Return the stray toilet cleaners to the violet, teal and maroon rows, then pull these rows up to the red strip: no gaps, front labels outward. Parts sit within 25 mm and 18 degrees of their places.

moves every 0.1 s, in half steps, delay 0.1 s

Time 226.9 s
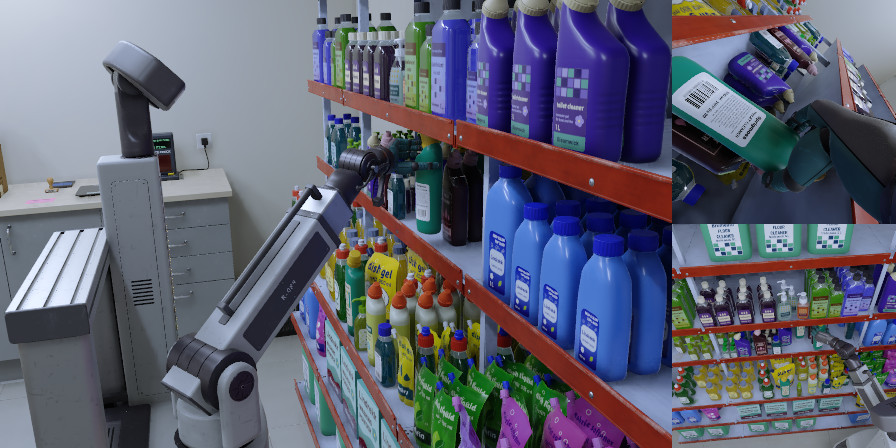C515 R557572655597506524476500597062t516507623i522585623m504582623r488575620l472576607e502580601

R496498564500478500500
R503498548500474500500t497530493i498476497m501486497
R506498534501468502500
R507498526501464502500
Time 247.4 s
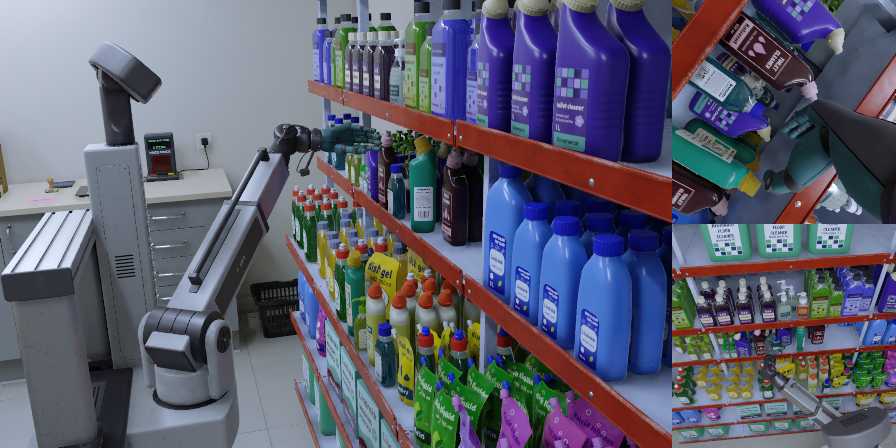C515 R527571704580507440560500580064t515508622i521587623m504587623r488588619l472588604e464577693

R526500478500528500500t500497500i500503500m500503500r500503500l500502499
R526500481498520501500t500499500i500501500m500501500r500501500l500501500
R523500485498512501500t500496500i500503500m500504500r500504500l500503499
R523498485500510500500t500499500i500501500m500501500r500501500l500501500
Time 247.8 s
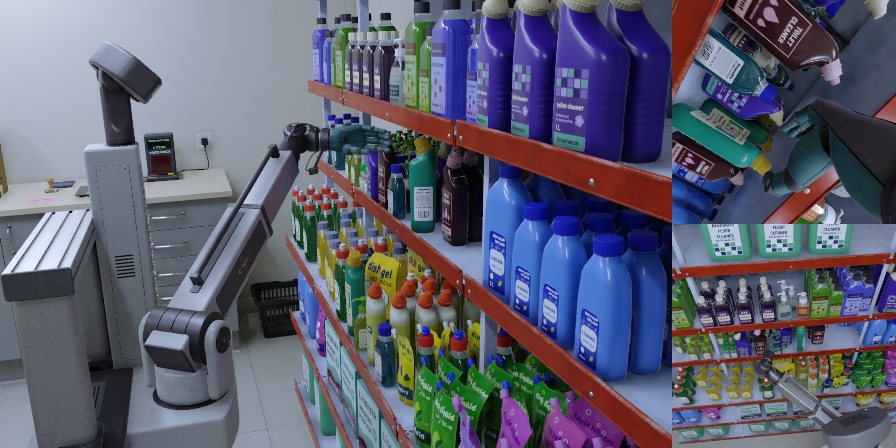C515 R532571699566506425575500566068t515506622i521589623m504589623r488590619l472590604e470577697

R532498477499510498500t500496500i500504499m500504500r500504500l500503499
R549500468499512498500t500496500i500503499m500504500r500504500l500503499
R567500456500514500500
R581498448500516500500
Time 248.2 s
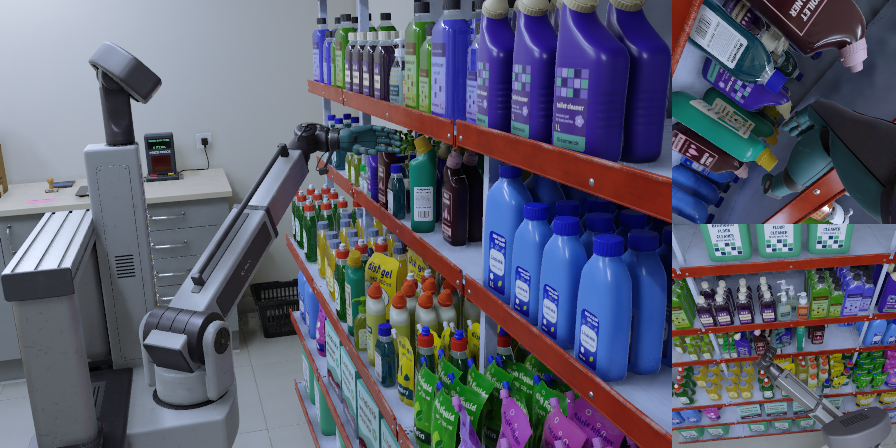C515 R542571692559505419581500559076t515502622i521593622m504594623r487594619l472593603e481577696

R584496446500518500500
R577498450500520500500
R558500460500518500500
R540500469498516501500
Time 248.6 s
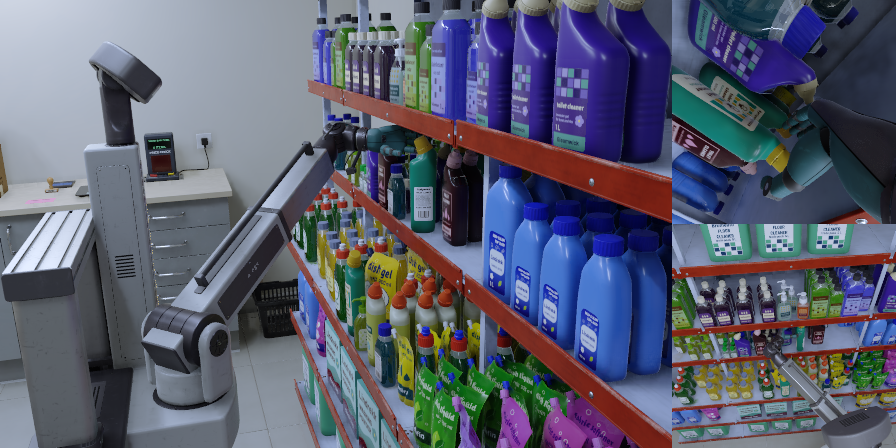C515 R556571683547505412588500548077t515501622i521593622m504594623r487595619l472594602e498576694

R520498483498510501500
R506498494500504500500
hold
hold
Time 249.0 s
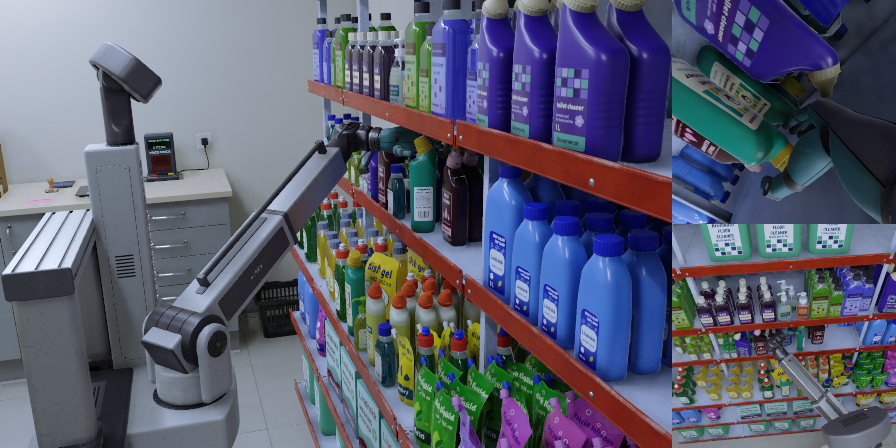C515 R559570680542505409591500542077t515501622i521593622m504594623r487595619l472594602e501576694

hold
hold
hold
R502500499
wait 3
R503502493500506500500
R502504492501514502500
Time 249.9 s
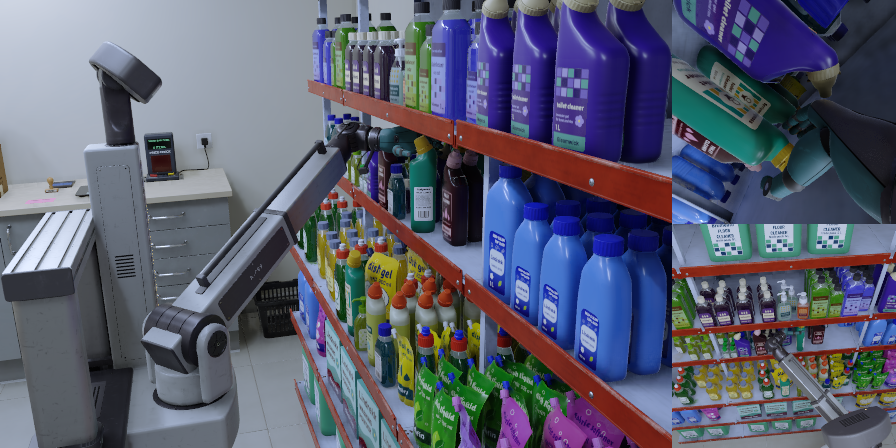C515 R559571679540505408592500540077t515501622i521593622m504594623r487595619l472594602e502576695

R502508492501518502500
R503510493501520502500
R502514496500520500500
R502518499500520500500
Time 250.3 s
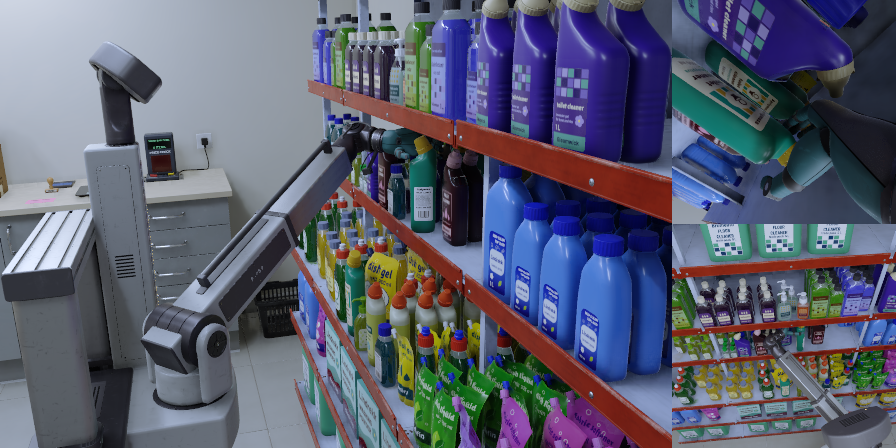C515 R558573678524506403597501525077t515501622i521593622m504594623r487595619l472594602e506577700

R502522499500520500500
R501522502500518500500
R502524503500516500500
R501520502499514498500
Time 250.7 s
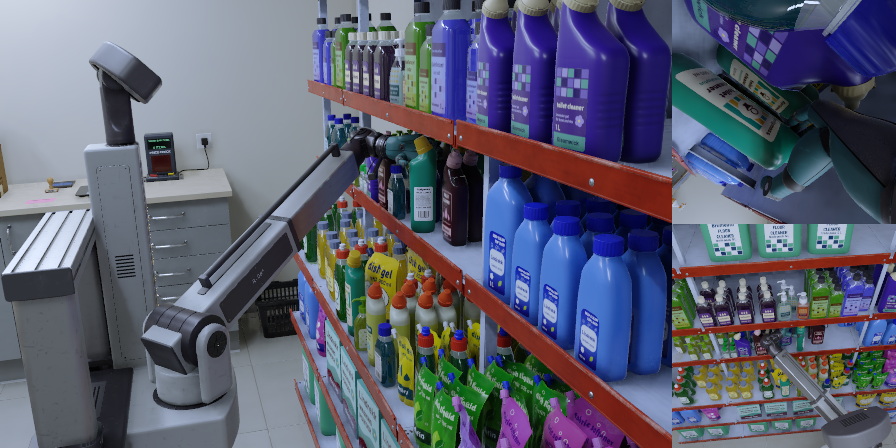C515 R558579679511505401599500511077t515501622i521593622m504594623r487595619l472594602e511581705

R502512499499508498500
hold
hold
Rt500502500i500490501m500498500r500498500l500499501
Rt500505500i500487501m500494500r500494500l500496502
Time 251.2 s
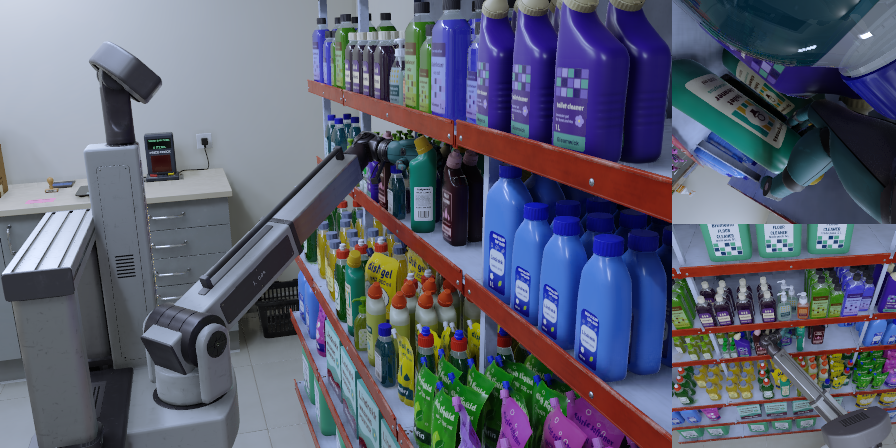C515 R557580679509505401600500509077t515501622i521593622m504594623r487595619l472594602e513583706

Ri500492501
Rt500504500m500494501r500494500l500496502
Rt500499500m500495501r500494500l500496501
Rm500495500r500494500l500496501
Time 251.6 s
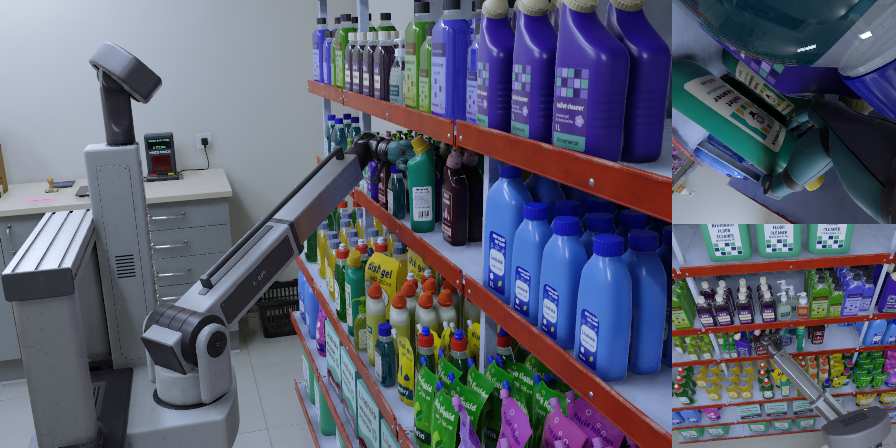C515 R557580679509505401600500509068t515504622i521587623m504587623r488587619l472588605e513583706

Rm500499500r500495500l500497501
Rt501513500i500492501m500499500r500495500l500495501
Rt501526498i500486500m500496499r500497500l500495501
Rt502535495i499482499m500492499r500496500
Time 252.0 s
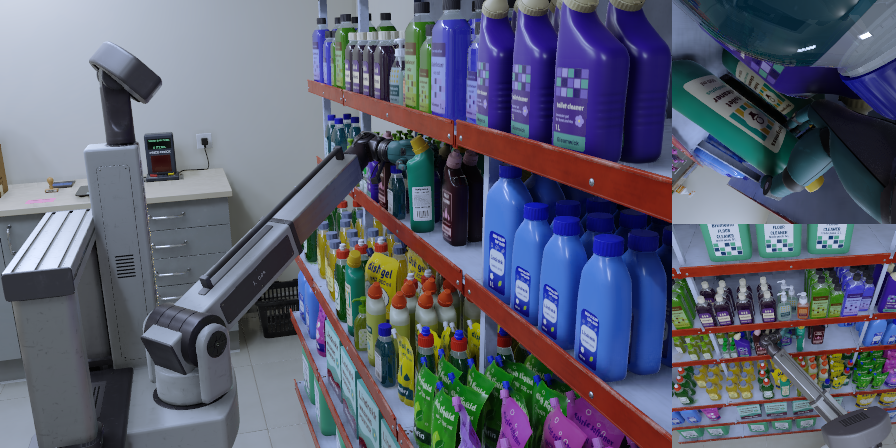C515 R557580679509505401600500509066t515504622i521585623m504586623r487583619l472583606e512583706

Rt501532495i499481499
R503492498t502533494i499479498m500489498l500498501
R503486498
Rt500532494
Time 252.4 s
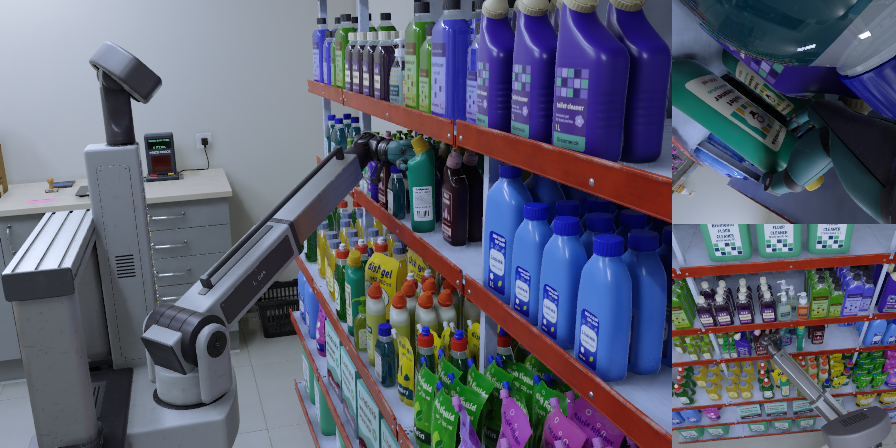C515 R558578679509505401600500509064t519506623i521585623m504585623r487583619l472580607e513582706

R501494497t497532494i500478499r501495500
hold
Rt495532494
R501496497
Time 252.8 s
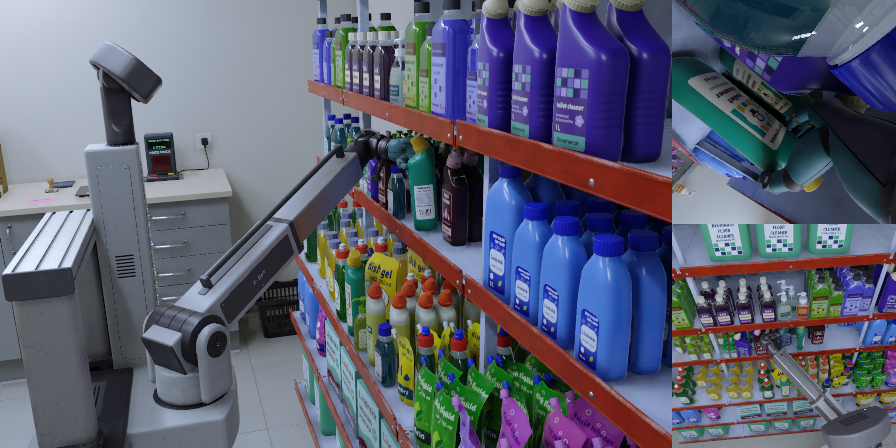C515 R558578679509505401600500509064t519506623i522585623m504585623r488583619l472579607e513582706

hold
R501496497
R501496497
R501496497t495532493m501490499
R501496497
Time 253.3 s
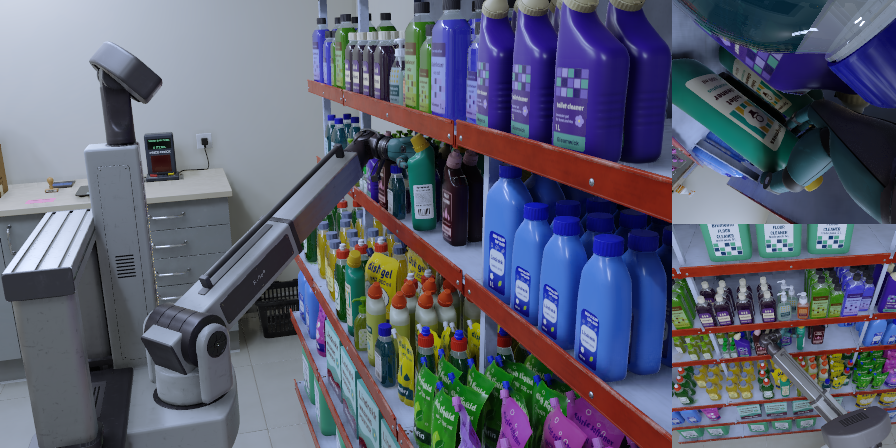C515 R557578679509505401600500509064t517506623i522585623m504585623r488583620l472579607e512581706

hold
hold
R502478496
R502464496500494500500
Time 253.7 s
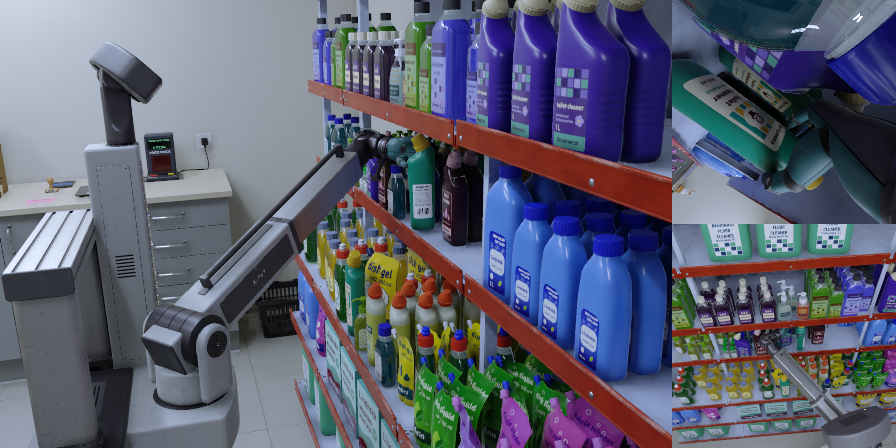C515 R557576679509505401600500509064t516506623i522585623m505585623r488584620l472579607e513580706

R503476491503484501500
R506496487503476501500
R507504486500472500500
R509506485500470500500
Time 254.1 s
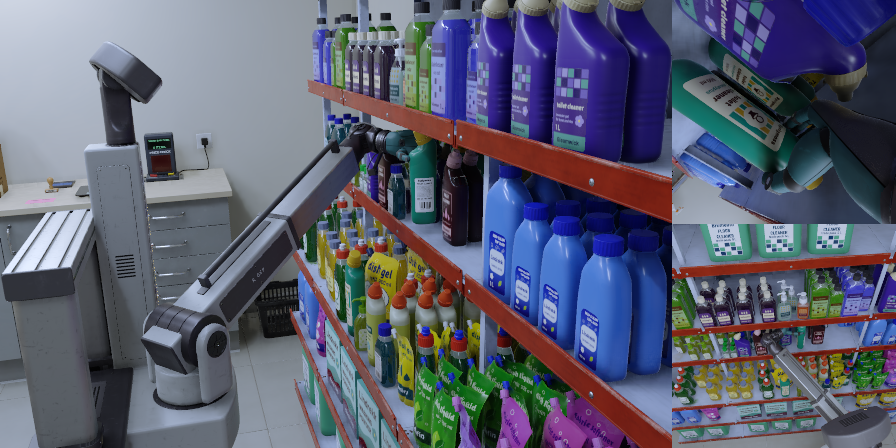C515 R559574677525506403597500525064t515506623i522585623m505585623r488585620l472579607e507578699

R507506486500468500500
R505504490500464500500
R503504491500464500500
R503504491500464500500
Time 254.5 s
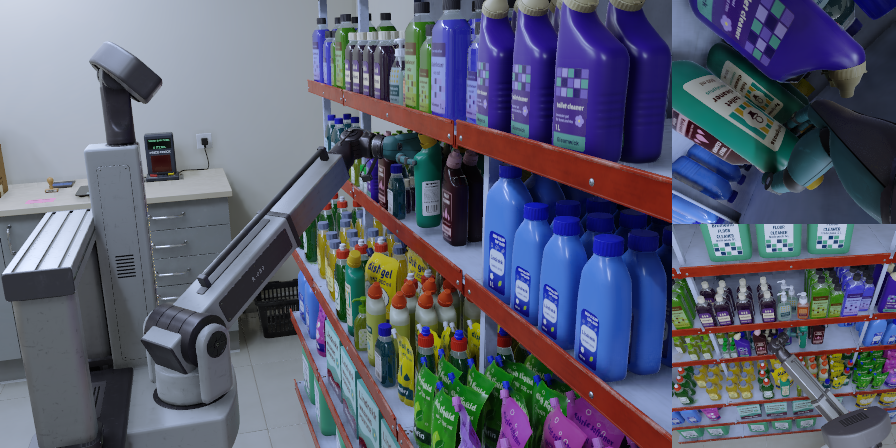C515 R561575675547506412588500547064t515506623i522585623m505585623r488585620l472579607e500580686

R503504491500464500500
R502504492502464499500
R505504492503464501500
R505502492501464502500
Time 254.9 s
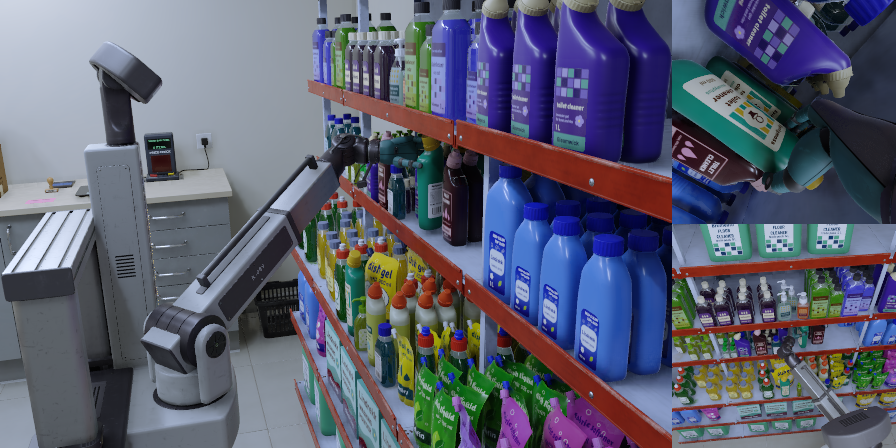C515 R562577675569506428572500569064t515506623i522585623m505585623r488585620l472579607e494583671

R505500492500464500500t498531493r500495500
R505500492500464500500
R506500494500464500500
R507498493500464500500
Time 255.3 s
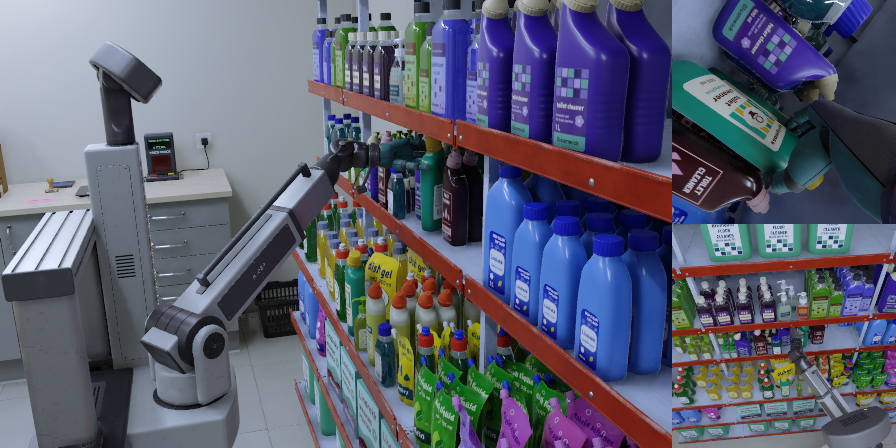C515 R563578675588506453547500588064t515507623i522585623m505586623r488585620l472579607e493584657

R507498493501464502500
R510498493501466502500
R510498493502470499500
R508496495502476499500
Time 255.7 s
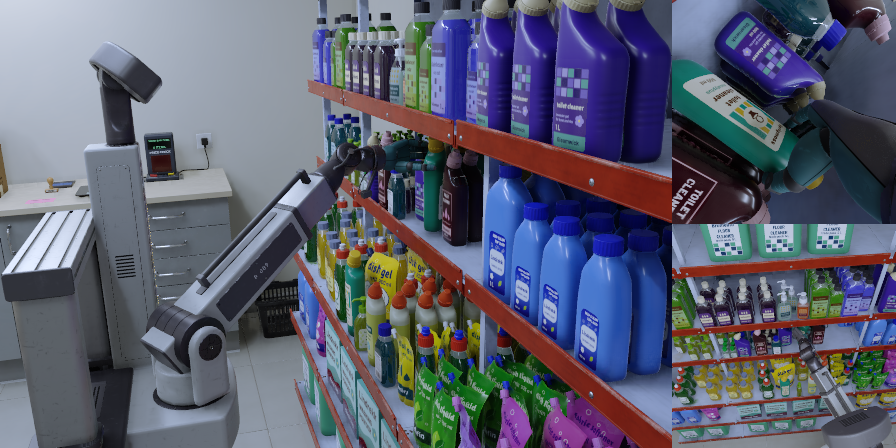C515 R565578675596506474526500597064t515507623i522586623m505586623r488585620l472579607e495585644

R509496496500478500500
R509498496500478500500
R508498495500480500500
R507498496501482502500
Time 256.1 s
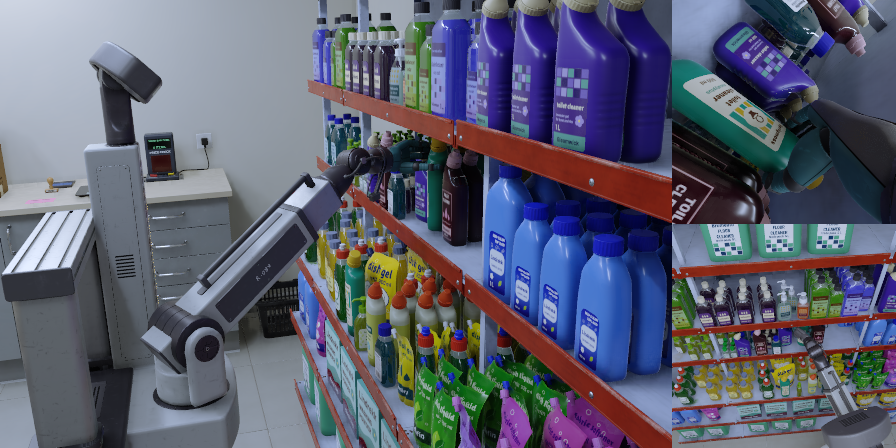C515 R567577675600505493507500600064t515507623i522586623m505586623r488585620l472579607e499585637

R505498497501488502500
R503498498500496500500
hold
hold
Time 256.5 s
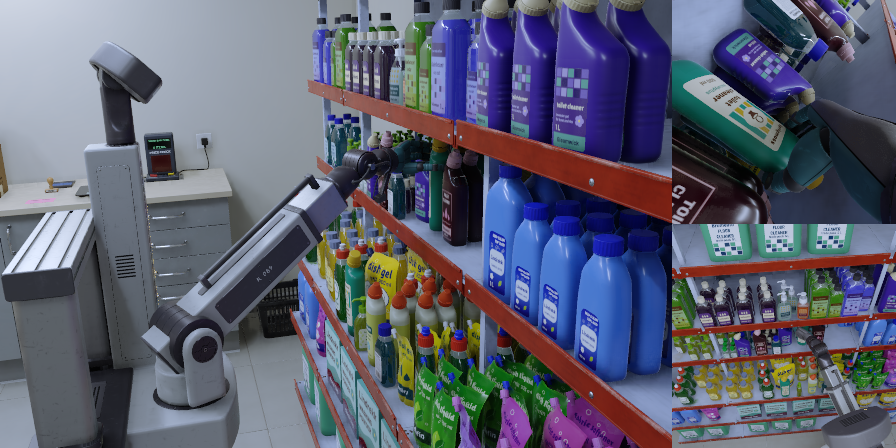C515 R567577675600505498502500600064t515507623i522586623m505586623r488585620l472579607e500585635

hold
hold
R505498497500496500500t499531493i498478498m499489498
R505498497500490500500
R507496496498488501500
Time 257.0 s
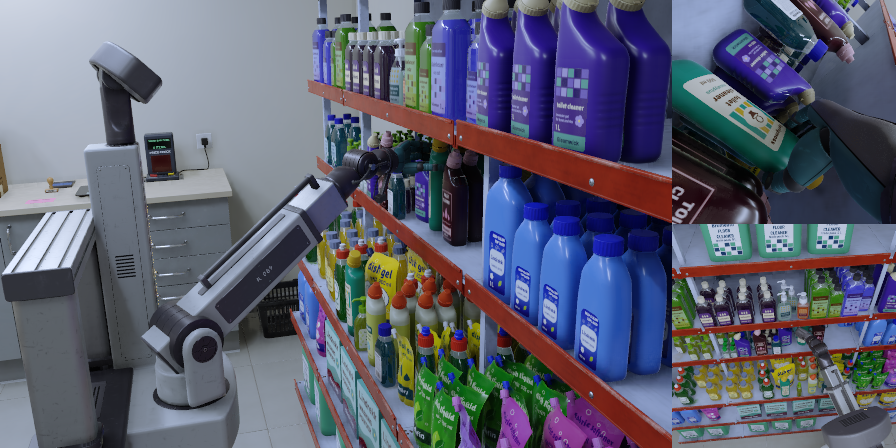C515 R567578675600505502498500600064t516507623i522586623m504586623r488585620l472579607e501585634

R507496496498490501500
R506498498498490501500
R506498498500490500500
R508496497500490500500
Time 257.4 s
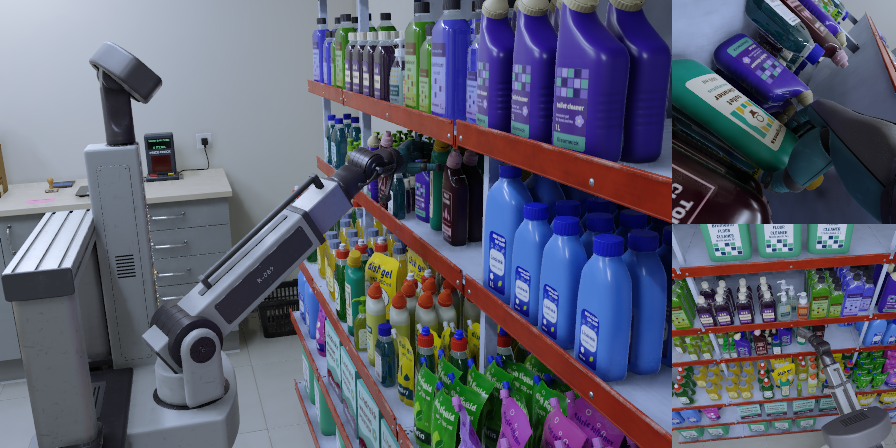C515 R569577675599506510490501600064t516507623i521586623m504586623r488585620l472579607e504584631

R507498496497490499500
R507498496497488499500
R507498496500488500500
R506496498500490500500t496531493m500489499
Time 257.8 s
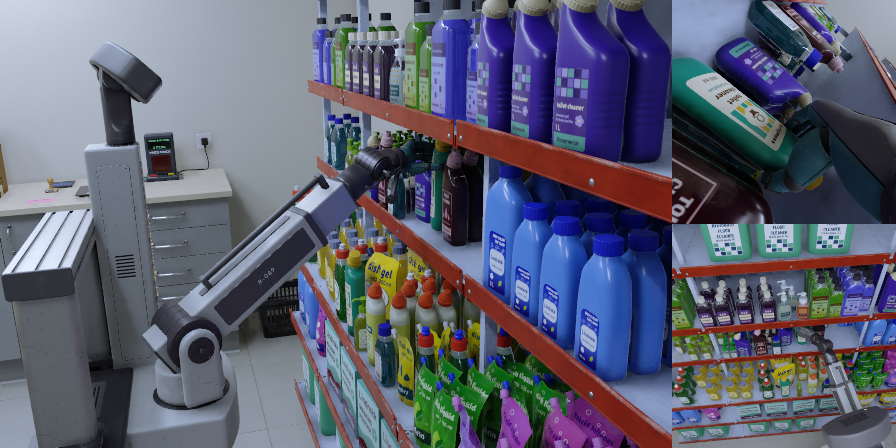C515 R570577675598506518482502598064t517507623i521586623m504586623r488585620l472579607e508584628

R506498498498490501500
R505506497
R502514496500498500500
R501510497
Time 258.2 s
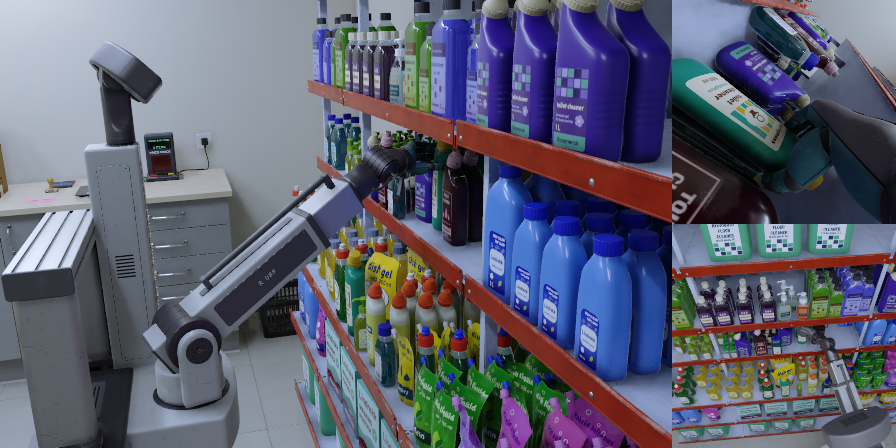C515 R570579676597506523477503597064t516507623i521586623m504586623r488585620l472579607e510585626

Rt497523496i499483499m500492499r500496500
R503502498t499508500i500494501m500497500r500499500
Rt501500500i501500500m500501500r501500500
Rt501499500i500501500r500501500l500501500
Rm500501500l500502500
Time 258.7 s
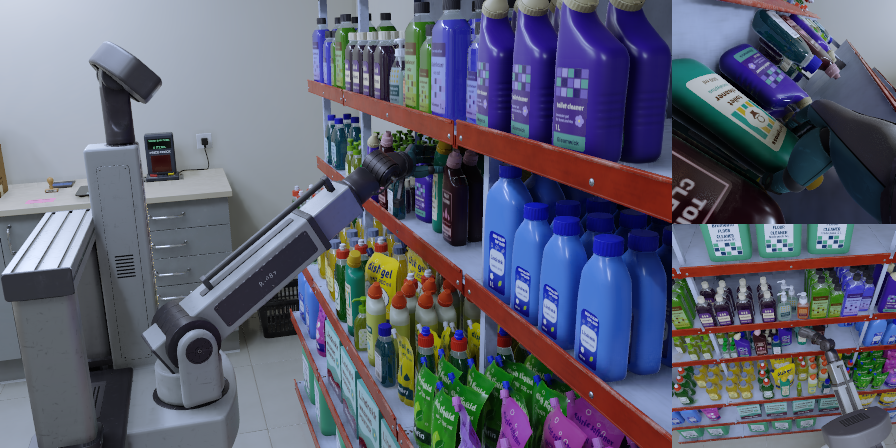C515 R570580675597506523477503597068t516505623i521588622m504588623r488586620l472580607e510585626

R503500498t500499500i500501500m500501500r500501500
Rt500497500i500502500m500503500r500503500l500504499
Rt500494499i500506499m500506500r500507500l500508498
Rt500496499m500507500r500508500l501508497
Ri500504499m500504499r500505500l500508497
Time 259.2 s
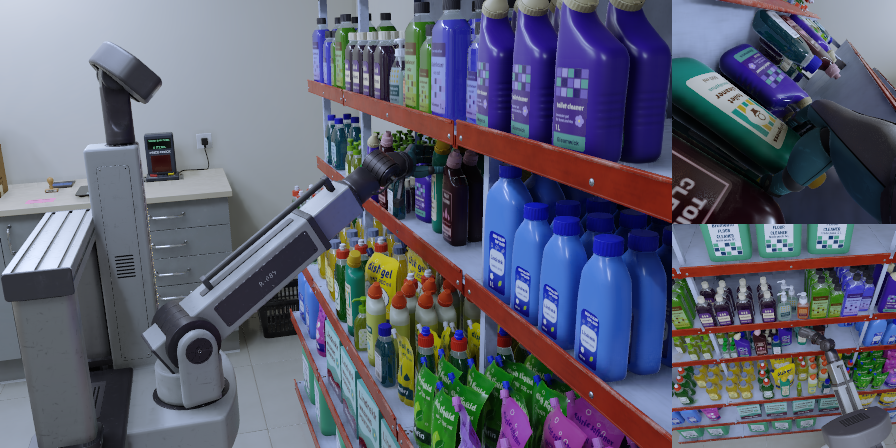C515 R570580676597506523477503597076t516502623i521593622m504592623r488591620l472586605e510585627

Rt499499499i500501500m500501499l500506498
Rm500499500
Rt499500499i500499500
Ri500499500
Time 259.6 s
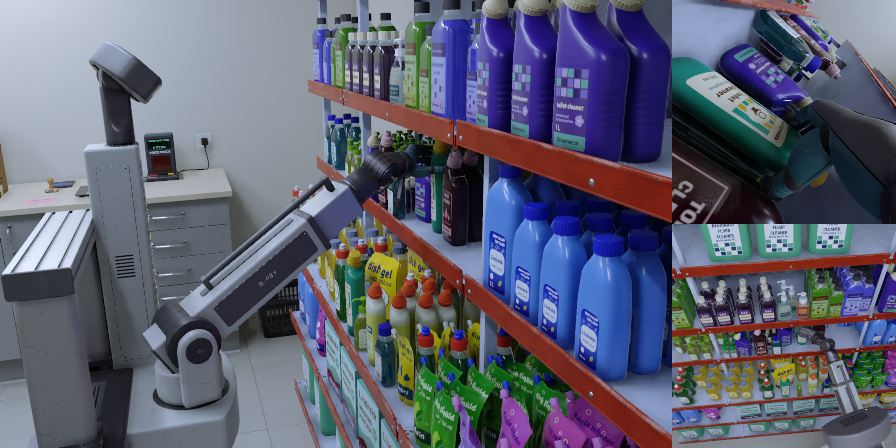C515 R570580676597506523477503597078t515501622i521594622m504594623r488594620l472593603e510585627

Rl500501500
Rt500499501
hold
hold
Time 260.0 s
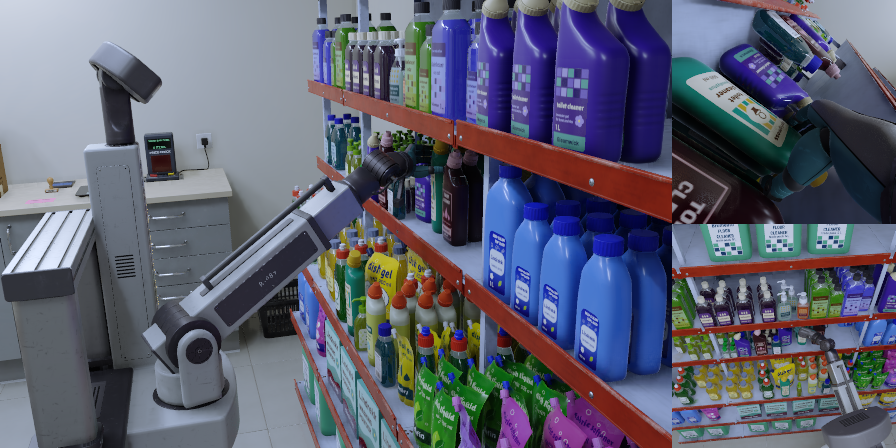C515 R570580676597506523477503597077t515502622i521594622m504594623r488594620l472594602e510585627

hold
R503502498
hold
Rt501498499
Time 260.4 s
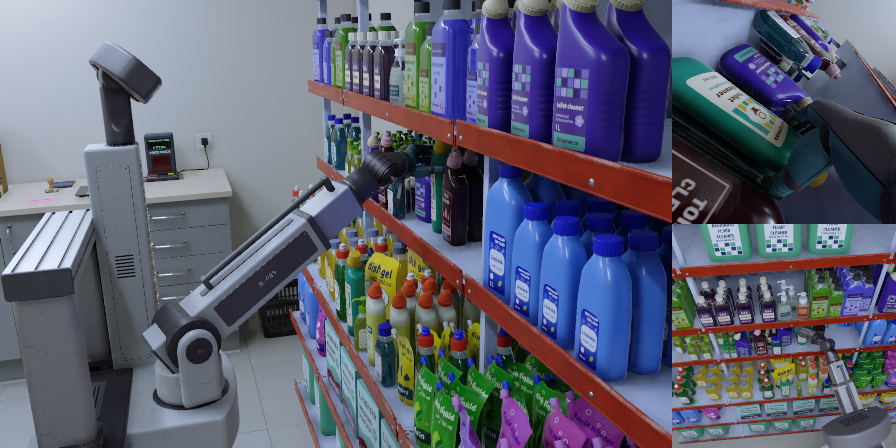C515 R570580676597506523477503597077t514502622i521594622m504594623r488594620l472594602e510585627

hold
hold
Rt502498500
Rt501500500i500489501m500498500r500498500l500498501
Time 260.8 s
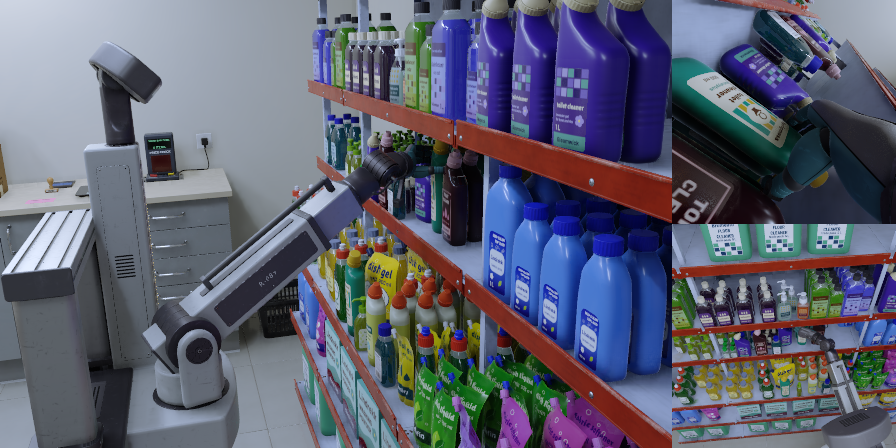C515 R570580676597506523477503597077t514502622i521594622m504594623r488594620l472594602e510585627

R503500498t501503500i500487501m500496500r500496500l500496502
Ri500492501m500496500
Ri500498501m500495500r500496500l500496502
Rt500498500m500495499r500496500l500496501
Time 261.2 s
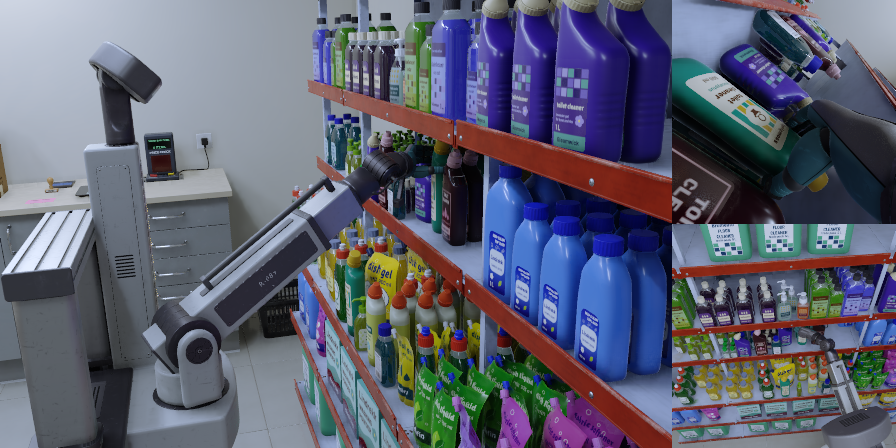C515 R570580676597506523477503597069t515504622i521586623m504590623r488591620l472590604e510585627

Ri500498500m500495500r500496500l500496501
Ri500501500m500495500r500496500l500497501
Rm500495500r500496500l500501500
Rm500495500r500496500l500500501
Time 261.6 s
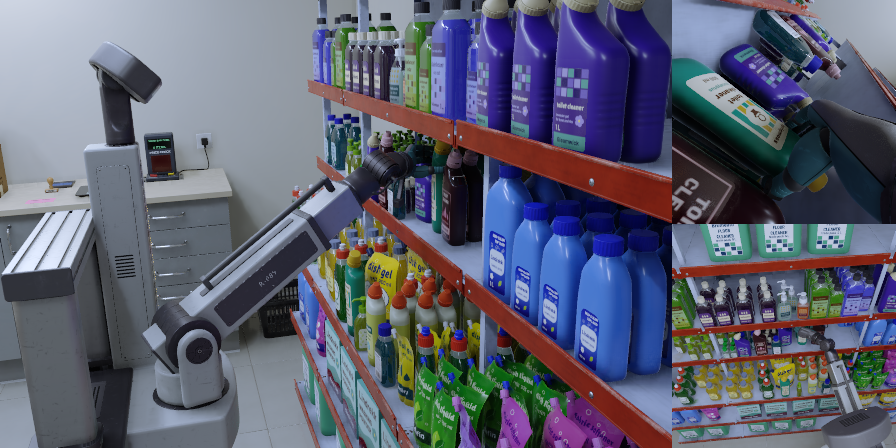C515 R570580676597506523477503597069t514502622i521588623m504584623r488585620l472586605e510585627

Rt501509500i500493500m500498499r500495500l500497501
Rt502521499i499487500m500495499l500495501
Rt502532496i499482500m500492499r500496500
R503498498m500490499
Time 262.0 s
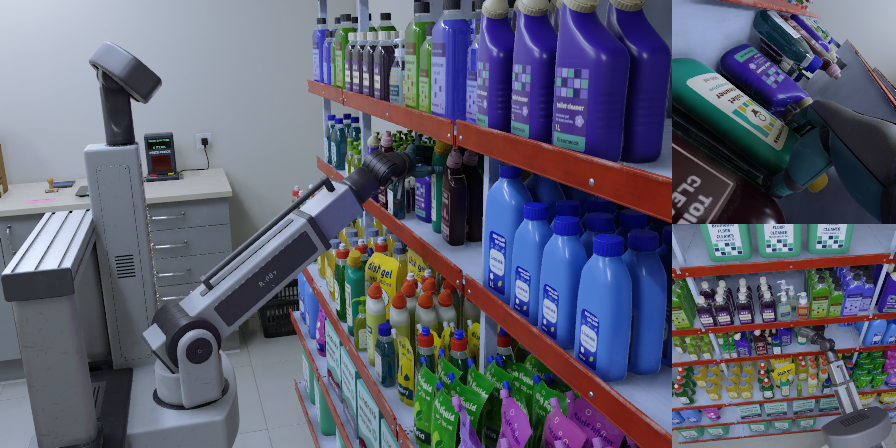C515 R570580676597506522477503597064t515506622i521585623m504584623r488583620l472582606e510585627

R503494498t502532494i500481499m501486498r500495499l500498501
R505492497500498500500i500480499l500497501
R508494495500492500500t500532494
R510496493500490500500i499481499r500495500
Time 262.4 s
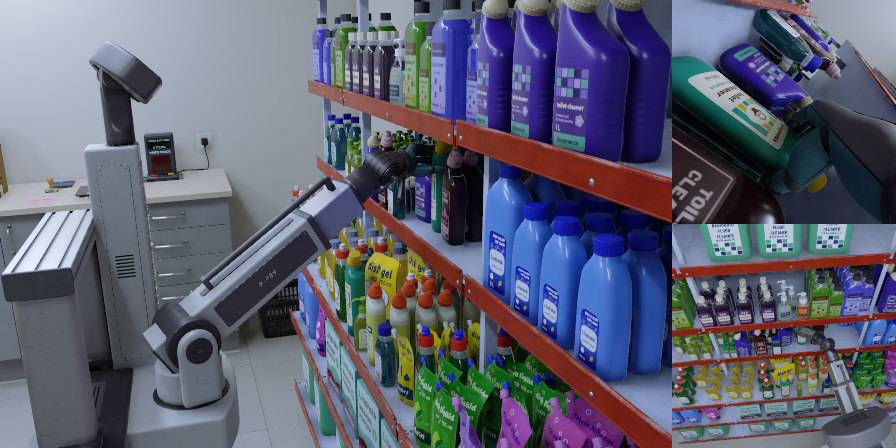C515 R571579676597506525475504597063t518506623i522585623m504583623r488582619l472579607e512584626

R508500495500492500500t497532493m500488498r500495500
R505502497
R503504498
Rt497532493
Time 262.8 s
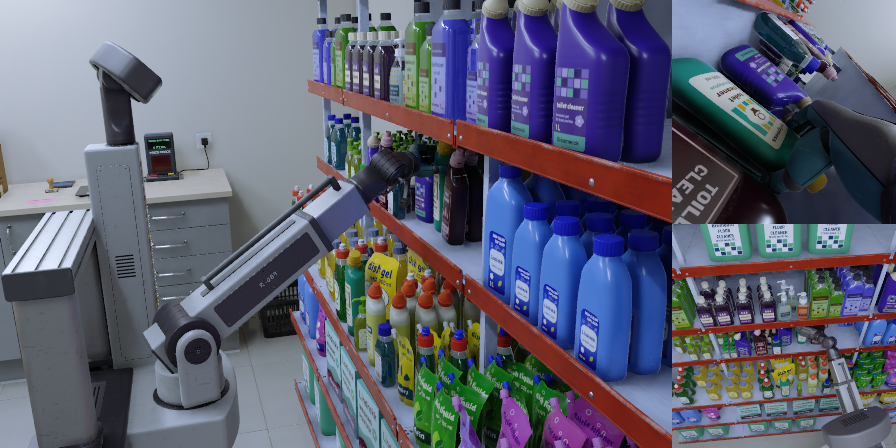C515 R572579675596506528471504596063t516506623i521585623m504583623r487582619l472579607e514585625

hold
R504502495t498520497i500489500m500492499r501497500
Rt500503500i500498500m500499500r500499500
Rt501499500i500501500m500501500r500501500
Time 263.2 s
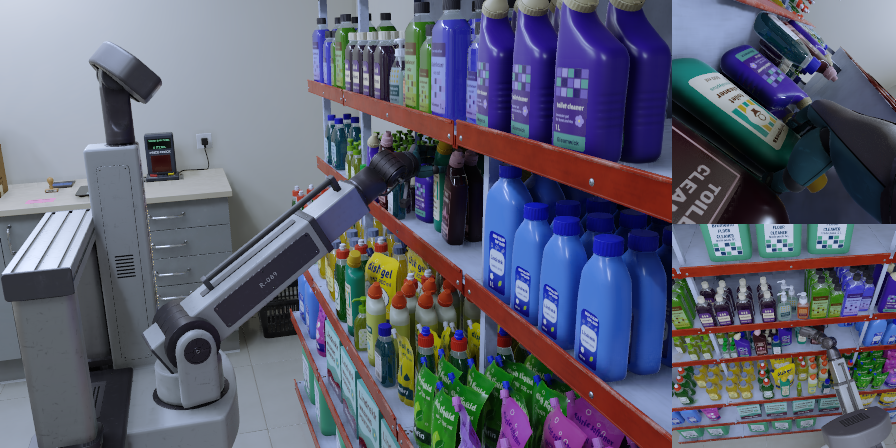C515 R572580675596506528471504596063t515506623i521586623m504584623r487583620l472579607e514585624

Rl500501500
Rt501499500r500501500l500502500
Ri500500501m500501500r500501500
Rt501496499i500503500m500504500r500504500l500504499
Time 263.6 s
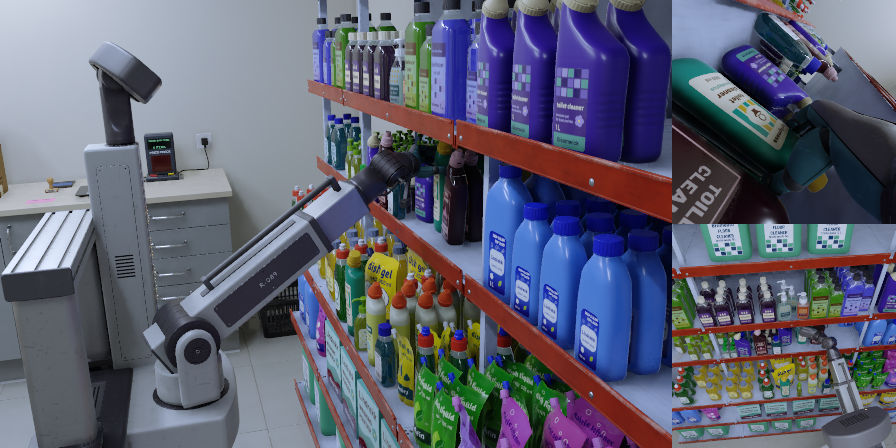C515 R572580675596506528471504596067t515504623i521588623m503585623r487585620l472580607e514585624

Rt501494499i500507499m501509500r500508500l500508498
Rt500494498i500508498r500509500l500511497
R503500498m500505500l500510496
Ri501503499
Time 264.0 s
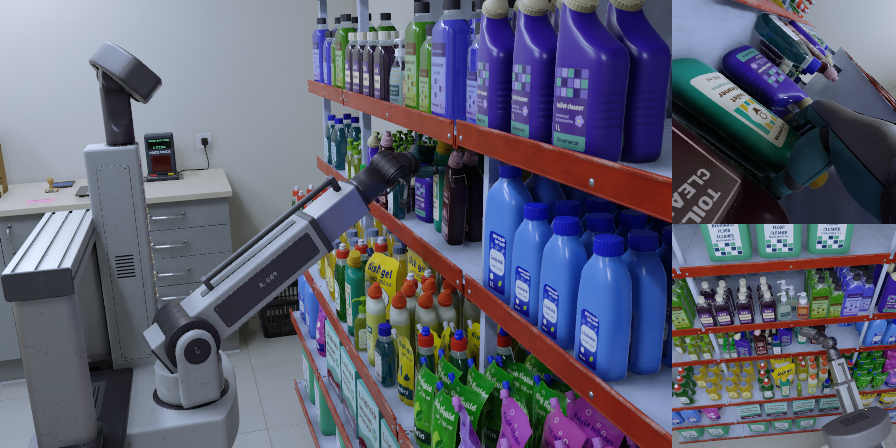C515 R572580675596506528471504596079t516500622i521596621m504593623r487593620l472589604e514585624

Rt500499499
Ri500498501
hold
Rt500499500i500497501
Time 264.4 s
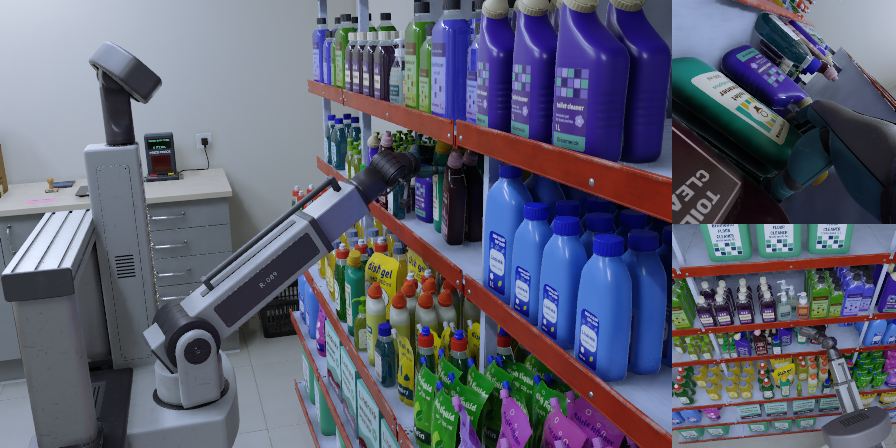C515 R572580675596506528471504596080t515500621i521597621m504594623r487594620l472594602e514585624

Rt500501501i500501500m500498500r501498500l500498501
R501500502502502499500i500499500m501500500r501496500l500497501
R500500504502506499500t500510501i500495501m500498500
R500500504500508500500t501521500i499488502m500495500r500499500l500499500
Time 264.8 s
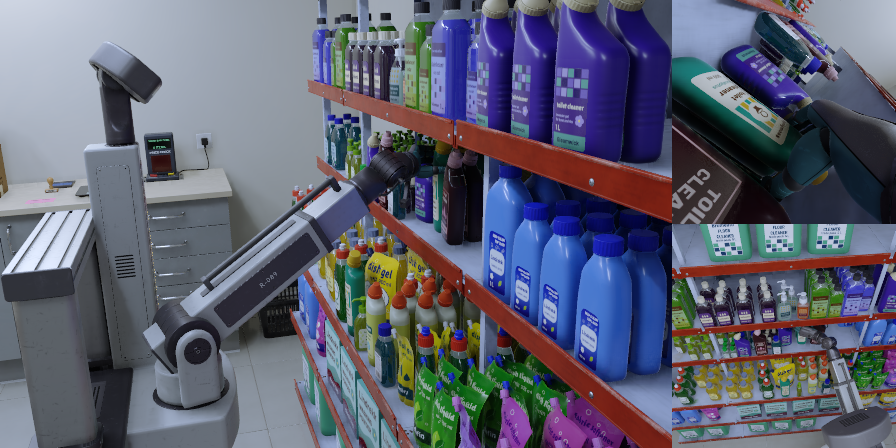C515 R572580676596506526473504596076t515503622i521595621m504593623r488591620l472591603e513585626

R498500501t502530496i499482502m500489499l500501500
R496500498501502502500t500495500i500499501m500499500l500499500
R492500495t500492499i500499500
R484500494t500491499m500502500l500501500
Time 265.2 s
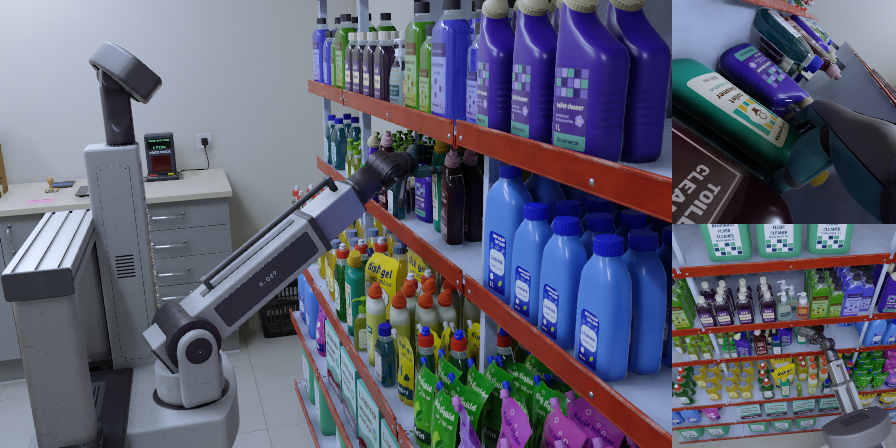C515 R571580676597506524476503597067t515508623i521592622m504589623r488591620l472591603e511585627

R473498491t500494499i500498500l500499501
R466498488t501495499
R461496487i500500501l500501500
R455496486t501498500
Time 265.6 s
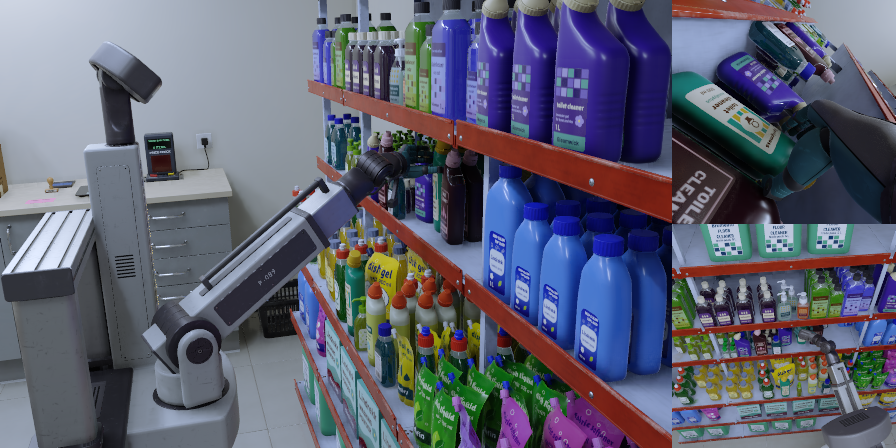C515 R564580675597506524476503597073t515502621i521590622m504591623r488591620l472590604e503585625

R455496486t500500501l500502499
R462498489t500503501
R473498491
hold
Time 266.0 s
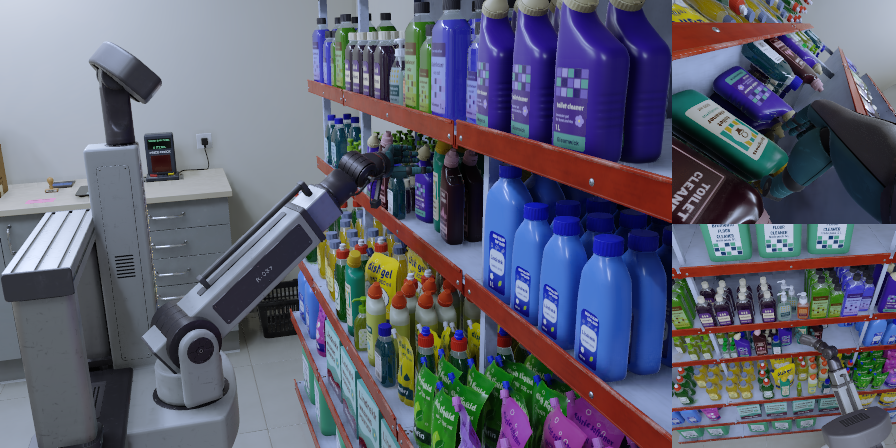C515 R554579672597506524476503597073t515503622i521591623m504591623r488591620l472592603e495586622

R501500497t500501500
hold
hold
hold
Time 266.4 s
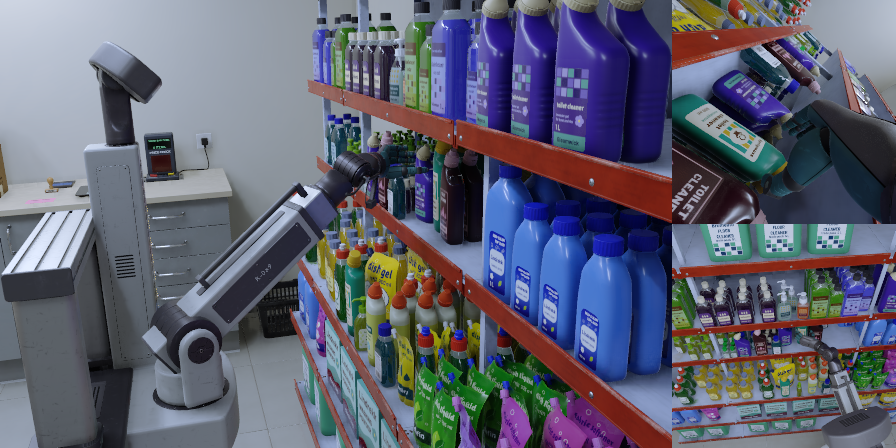C515 R553579672597506524476503597072t515504622i521591623m504591623r488591620l472592603e495586622

hold
hold
hold
hold
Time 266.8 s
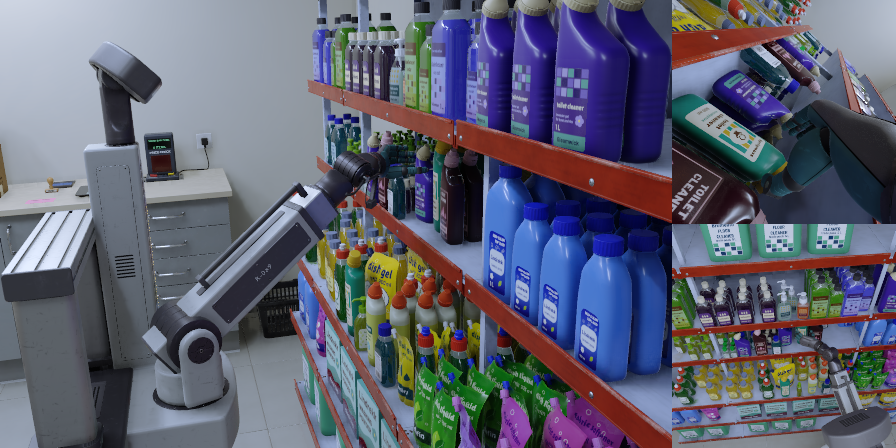C515 R553579672597506524476503597072t515504622i521591623m504591623r488591620l472592603e495586622

B498496500
B492487500
R503498493500500500500 B485477501
R499496491 B479467501
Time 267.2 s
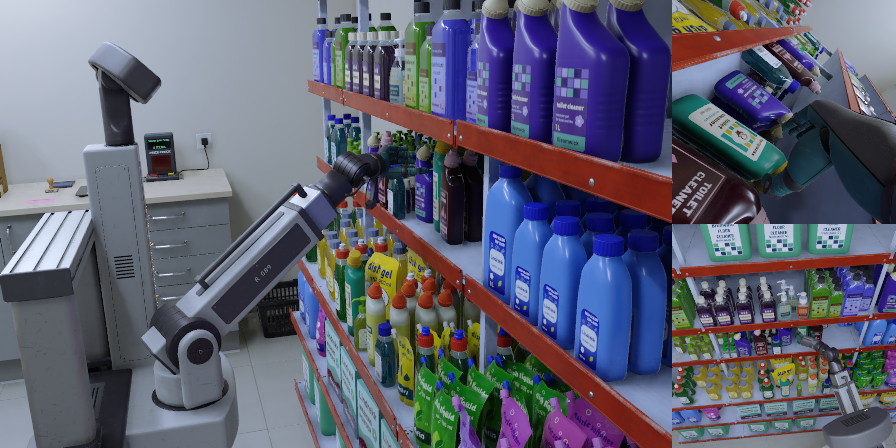C515 R552579668597506524476503597072t515504622i521591623m504591623r488591620l472592603e493586616

B475459501
B472455502
B471453502
B471454501
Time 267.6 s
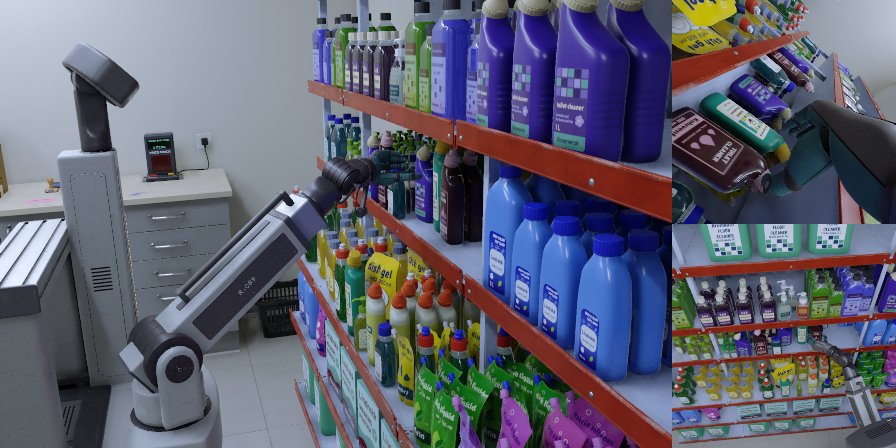C515 R543579645597506525475503597072t515504622i521591623m504591623r488591620l472592603e485586595

B473457501
B478463501
B483472501
B489482501
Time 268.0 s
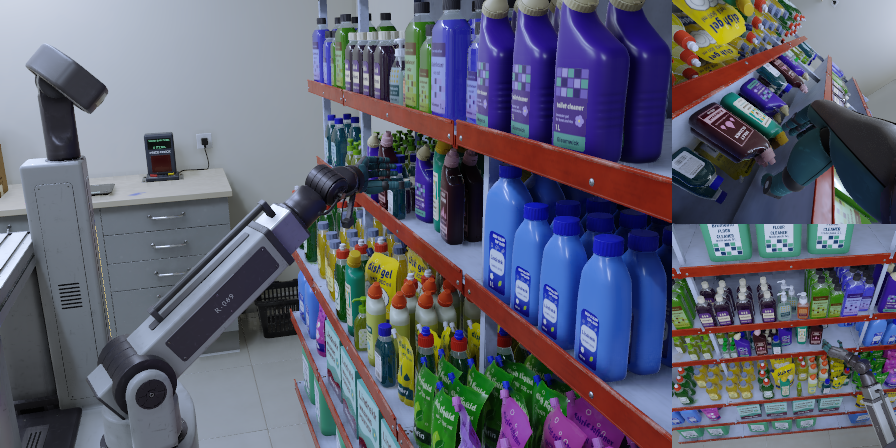C515 R537578628597506525475503597072t515504622i521591623m504591623r488591620l472592603e479586577

B495492501
hold
hold
hold
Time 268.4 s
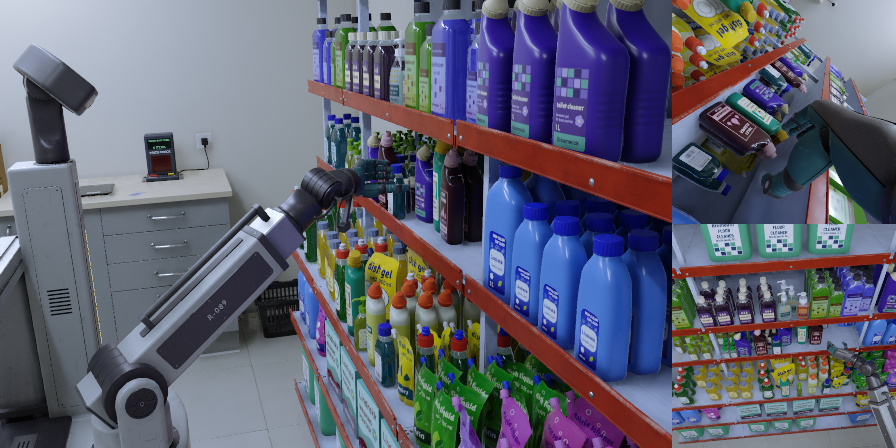C515 R536579625597506525475503597072t515504622i521591623m504591623r488591620l472592603e478586575

hold
hold
hold
R486510523499502503500t500502500i500499500m500499500r500499500l500503499
